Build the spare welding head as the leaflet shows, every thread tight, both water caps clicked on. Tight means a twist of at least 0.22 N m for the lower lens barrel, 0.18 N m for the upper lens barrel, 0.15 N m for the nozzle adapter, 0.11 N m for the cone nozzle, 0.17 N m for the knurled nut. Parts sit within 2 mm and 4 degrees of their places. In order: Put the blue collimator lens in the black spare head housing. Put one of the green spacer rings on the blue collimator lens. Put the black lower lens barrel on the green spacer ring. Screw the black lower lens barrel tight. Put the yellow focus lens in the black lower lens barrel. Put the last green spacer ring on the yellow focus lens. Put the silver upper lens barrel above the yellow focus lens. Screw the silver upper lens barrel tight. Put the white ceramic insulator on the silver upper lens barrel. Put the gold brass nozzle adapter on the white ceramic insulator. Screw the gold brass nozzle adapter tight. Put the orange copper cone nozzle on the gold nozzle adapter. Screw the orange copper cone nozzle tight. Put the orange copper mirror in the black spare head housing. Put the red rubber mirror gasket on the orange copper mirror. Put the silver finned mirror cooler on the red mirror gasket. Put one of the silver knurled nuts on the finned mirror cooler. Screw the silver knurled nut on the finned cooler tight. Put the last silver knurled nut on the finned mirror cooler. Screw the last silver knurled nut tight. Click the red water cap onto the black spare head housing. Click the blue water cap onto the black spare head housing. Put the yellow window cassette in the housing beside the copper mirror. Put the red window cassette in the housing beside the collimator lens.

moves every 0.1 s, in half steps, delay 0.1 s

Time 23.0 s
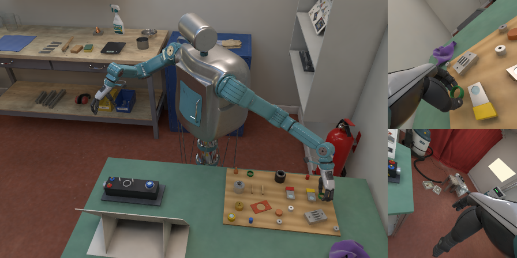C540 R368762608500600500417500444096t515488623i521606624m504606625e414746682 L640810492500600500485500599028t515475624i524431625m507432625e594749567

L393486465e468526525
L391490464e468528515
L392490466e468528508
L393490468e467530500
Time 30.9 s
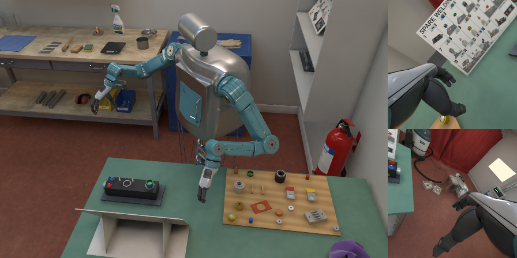C540 R368762608500600500417500444096t515488623i521606624m504606625e414746682 L504794482501600501534499594059t515490624i524416625m506416625e576763531

L611516490498522499500
L612514499500522500500
L610512512500524500500e565426579
L608508524500522500500e543444594
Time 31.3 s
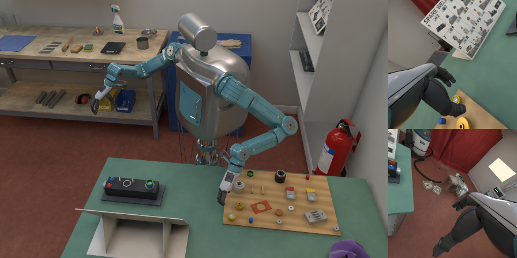C540 R368762608500600500417500444096t515488623i521606624m504606625e414746682 L528797481501600501550499587059t515490624i524416625m506416625e597746542

L605502534500520500500e528452601
L602498544500520500500e518450598
L599496552500520500500e499468606
L594494558500520500500e478492610
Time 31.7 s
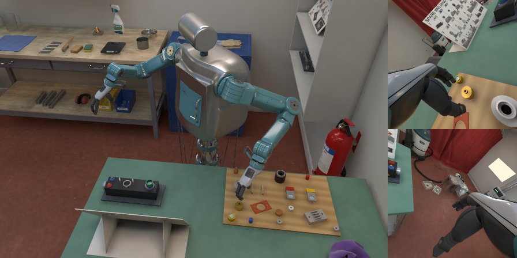C540 R368762608500600500417500444096t515488623i521606624m504606625e414746682 L550797489501600500562499578059t515490624i524416625m506416625e604734562

L591494563500520500500e466504603
L587494568500520500500e462504587
L586496569500520500500e465500571
L586500569503520500500e470498555
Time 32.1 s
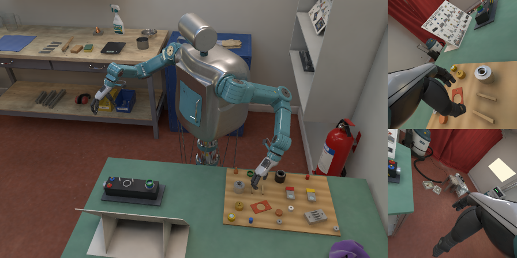C540 R368762608500600500417500444096t515488623i521606624m504606625e414746682 L569796502500600499572500569059t515490624i524416625m506416625e598733584

L586504569503522500500e476498540
L586508569502522501500e482496529
L586512569500522500500e488496519
L582514567501520498500e494496511
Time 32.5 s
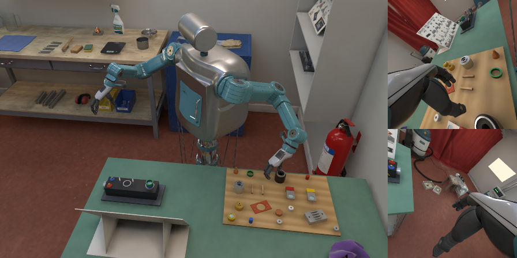C540 R368762608500600500417500444096t515488623i521606624m504606625e414746682 L588796517500600499582501557059t515490624i524416625m506416625e593732594

L565516556503516500500e500496503
L546512538503512500500e502500497
L525508520501508498500
L508504506
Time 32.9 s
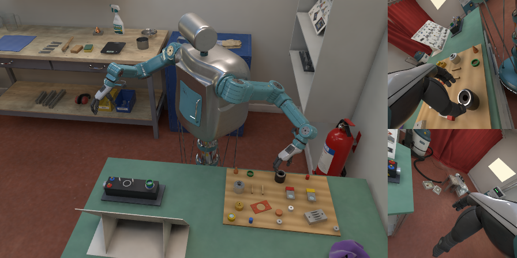C540 R368762608500600500417500444096t515488623i521606624m504606625e414746682 L601799527500600499587501549059t515490624i524416625m506416625e592731596

hold
hold
hold
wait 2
L497520498e505500494
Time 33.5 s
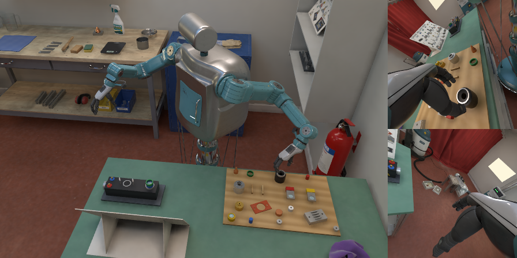C540 R368762608500600500417500444096t515488623i521606624m504606625e414746682 L601799528500600500588500548059t515490624i524416625m506416625e592732596

L496540495e508504486
L496550495e508508483
L498550499e508506483
L499540502e507504488
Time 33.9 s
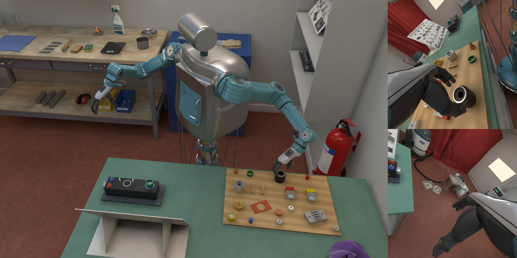C540 R368762608500600500417500444096t515488623i521606624m504606625e414746682 L601806527500600500588500548059t515490624i524416625m506416625e593732593

L499526502e505504491
L500512500e504500495
L500504500e502498497
Le501500498
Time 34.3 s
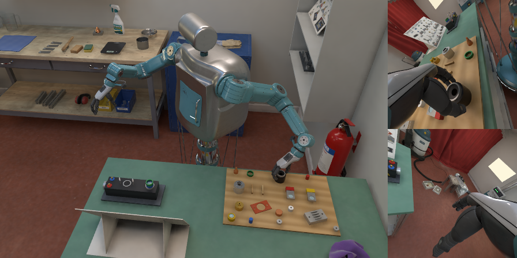C540 R368762608500600500417500444096t515488623i521606624m504606625e414746682 L600812527500600500588500548059t515490624i524416625m506416625e594733591

L500500500
Lt500496500i500504500m500503500
L500500500t500493500i500506500m500505500
L500502500
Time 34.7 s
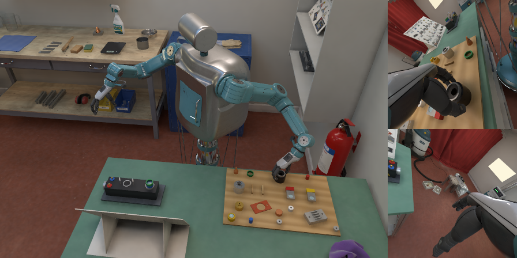C540 R368762608500600500417500444096t515488623i521606624m504606625e414746682 L600812527500600500588500548056t515488624i524418625m506417625e594733591

Lt500495500i500505500m500505500
L500504500t500496500i499500500m500505500
Li499502500m500502500
L500504500t501488498i499506500m500505499
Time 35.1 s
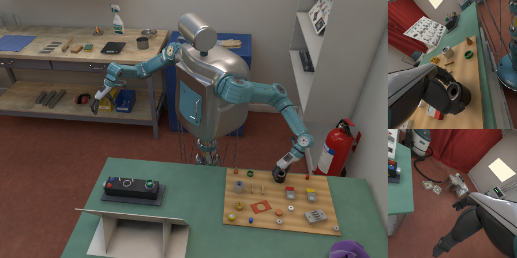C540 R368762608500600500417500444096t515488623i521606624m504606625e414746682 L600813527500600500588500548048t515484624i524421625m506422625e594733591

L501504498t502479496i499511499m500509498
L500502497t502477495i499511498m500510497
L489486491500498500500t501476495i499513498m500512497
L474468482500494500500m500512497e495494514
L446458468500488500500e489498517
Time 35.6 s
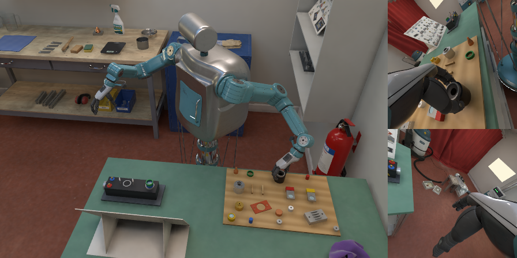C540 R368762608500600500417500444096t515488623i521606624m504606625e414746682 L599811526500600500587500549045t515482624i524423625m506422625e594733591

L423458455500484500500e489502514
L414462448500480500500e495500506
L409468447500480500500
L407474448500482500500e508502486
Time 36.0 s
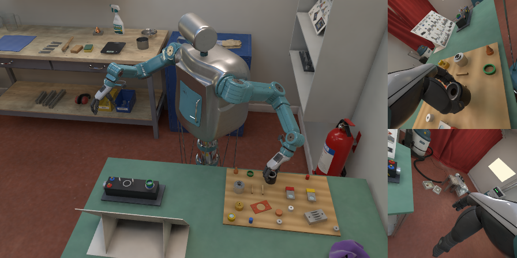C540 R368762608500600500417500444096t515488623i521606624m504606625e414746682 L583803516501600500581499559045t515482624i524423625m506422625e593733594

L405480446499482502500e515504474
L404484448499482502500
L402488449499484502500e493550464
L401492451500484503500e478572460
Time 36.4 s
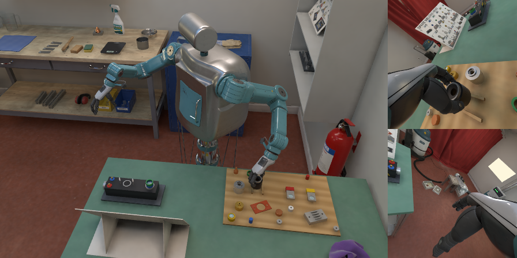C540 R368762608500600500417500444096t515488623i521606624m504606625e414746682 L563799505501600500573499569045t514482624i524423625m506422625e595734589

L403498452500484503500e472576451
L403500452500484500500e473572441
L403500452500486500500e466572433
L400500453499486502500e473558421
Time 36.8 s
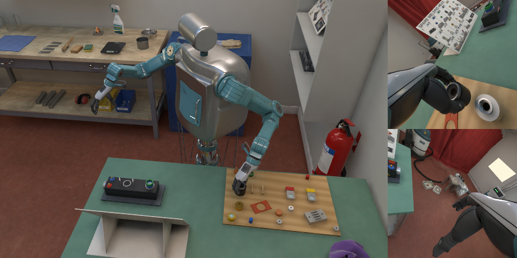C540 R368762608500600500417500444096t515488623i521606624m504606625e414746682 L541798495500600501564499577045t514482624i524423625m506422625e590750578

L400500455499486502500e478546412
L399498460498484499500e458552417
L399496464500482500500e427562431
L394494473500480500500t503476494e407562443
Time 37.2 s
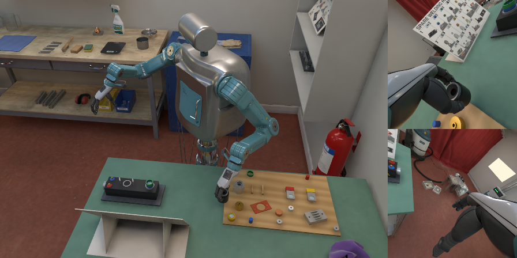C540 R368762608500600500417500444096t515488623i521606624m504606625e414746682 L520798486501600500555499583045t514482624i524423625m506422625e582762561

L393490485500476500500e414548441
L395482505499476502500e417536451
L398476520499478502500e423526455
L400470534500480500500e418522462
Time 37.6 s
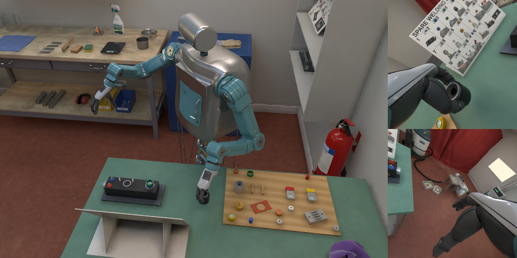C540 R368762608500600500417500444096t515488623i521606624m504606625e414746682 L498796484500600501540500592045t515482624i524423625m506422625e564773549

L405468540500482500500e419514457
L406466546500486500500e415512466
L408466547500486500500e411504464
L408466550500486500500e402500477
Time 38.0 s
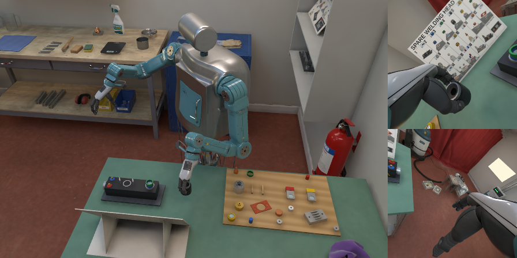C540 R368762608500600500417500444096t515488623i521606624m504606625e414746682 L477789493500600500528500596045t515482624i524423625m506422625e546776541

L408470547500486500500e394498496
L403476543502484501500e387492511
L399484538502482501500e391484516
L397498529500482500500e398476514
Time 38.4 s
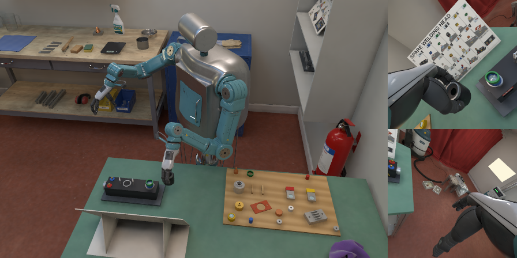C540 R368762608500600500417500444096t515488623i521606624m504606625e414746682 L457783503500600500516500599045t515482624i524423625m506422625e524776539

L400508521500484500500e412470495
L420512509502486501500e438470479
L446514501500488503500e460476476
L473510499
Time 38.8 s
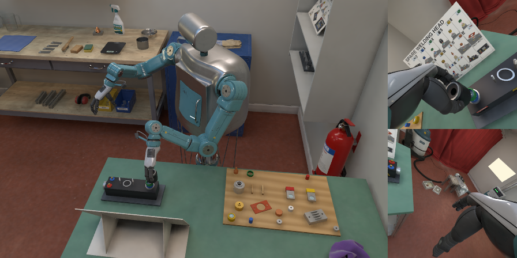C540 R368762608500600500417500444096t515488623i521606624m504606625e414746682 L438785506501600500504500600045t515482624i524423625m506422625e505770538

hold
hold
hold
hold
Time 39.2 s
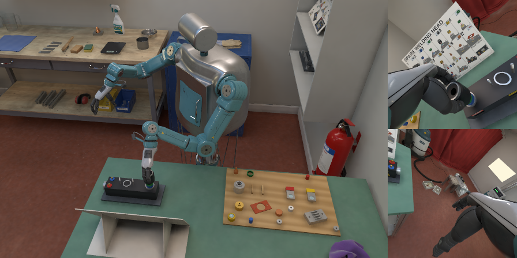C540 R368762608500600500417500444096t515488623i521606624m504606625e414746682 L436786506500600500503500600045t515482624i524423625m506422625e503768537

hold
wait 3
L498512499
L498526499t501476495
L498534499
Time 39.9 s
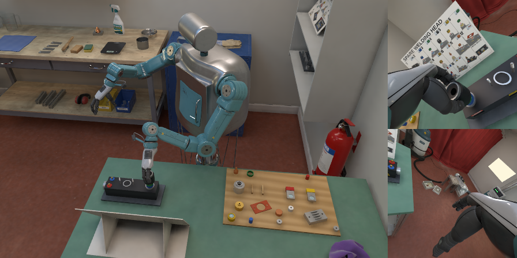C540 R368762608500600500417500444096t515488623i521606624m504606625e414746682 L436788506500600500503500600045t515482624i524423625m506422625e503769537

L500532500
L500528500
L500524500
L500520500
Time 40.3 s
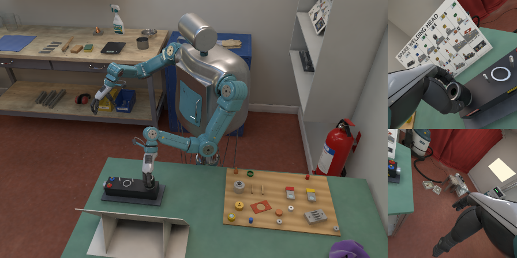C540 R368762608500600500417500444096t515488623i521606624m504606625e414746682 L435794506500600500503500600045t515482624i524423625m506422625e505770538

L500514500
L500506500
hold
hold
L501504498500522497500
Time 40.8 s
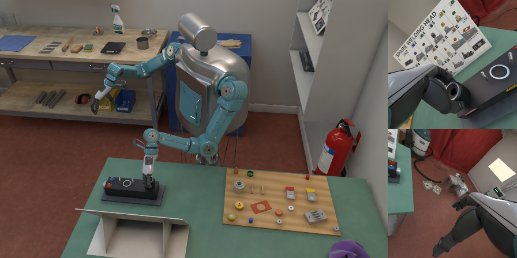C540 R368762608500600500417500444096t515488623i521606624m504606625e414746682 L435797506499600500503500600045t515483624i524423625m506423625e506770539

L501504498500548500500
L500502497500574500500e565506436
L501504498500596500500e580494407
L501504498500608500500
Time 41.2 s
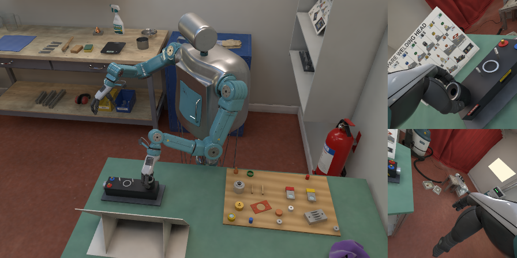C540 R368762608500600500417500444096t515488623i521606624m504606625e414746682 L435797506500600500533500594045t515483624i524423625m506423625e513772532

L501504498500610500500
L501504498501608498500
L500504497503608500500
L500504497502610501500
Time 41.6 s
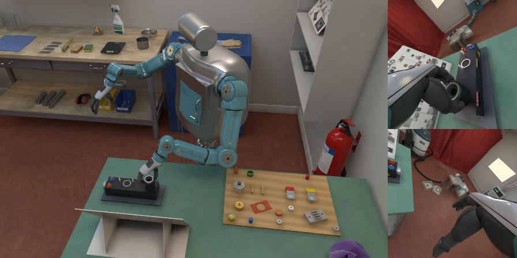C540 R368762608500600500417500444096t515488623i521606624m504606625e414746682 L435797506501600499590500543045t515483624i524423625m506423625e528766514

L501502498502608501500
L500504497502608501500
L498504499503608500500
L498502499500608500500
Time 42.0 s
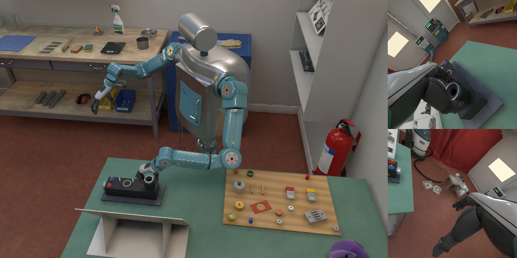C540 R368762608500600500417500444096t515488623i521606624m504606625e414746682 L435797506500600500594500466045t516483624i524423625m506423625e528755500

L498502499500610500500
L498502499500610500500
L500502500502602501500
L500502500502566501500
